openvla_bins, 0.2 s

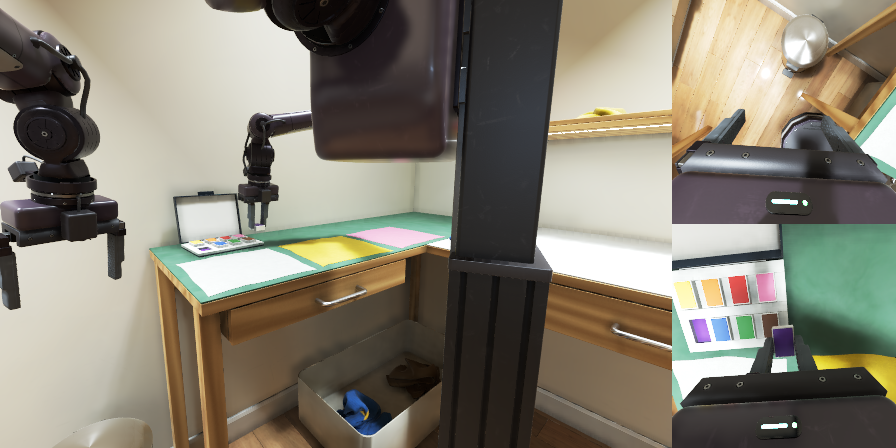R -241 -2 945, -11 95 29, 73 -12 68, 29. L -382 84 441, -16 96 25, 44 -15 89, 110. Base. Camera 1031, 0 -99 -17

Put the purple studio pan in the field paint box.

100 132 105 128 128 128 55 128 128 128 128 128 128 255 128 128 128
